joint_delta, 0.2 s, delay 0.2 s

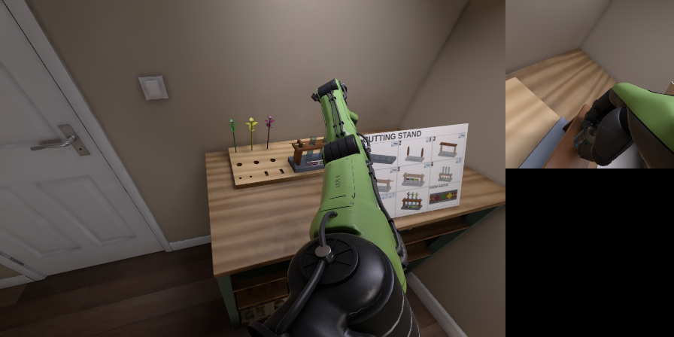R joints 51 70 38 -93 59, 279 -820 161, -9 -2 -100, -48 -87 6, 17, tips 15 28 124, 24 60 125, 7 61 125, -10 43 56. Torso joints 649. Base. Head -49 40. Camera 106 -64 554, 51 -57 -64, -75 -66 0

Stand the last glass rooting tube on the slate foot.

R499500500500501508t500496500i500505500m500505500r500500500 B500500500
